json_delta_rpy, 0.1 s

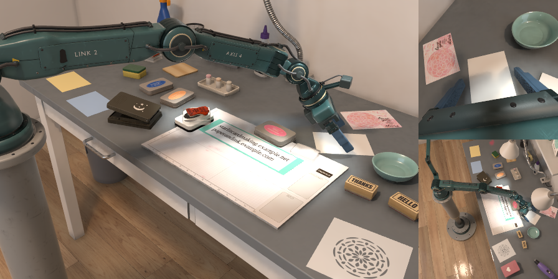R 700 -358 28, 41 -49 -77, -77 -64 0, 110. Camera -180 -763 582, 59 60 -53, 71 -70 0

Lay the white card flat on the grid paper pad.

{"arm": {"position": {"x": -0.1, "y": 0.5, "z": -2.9}}}
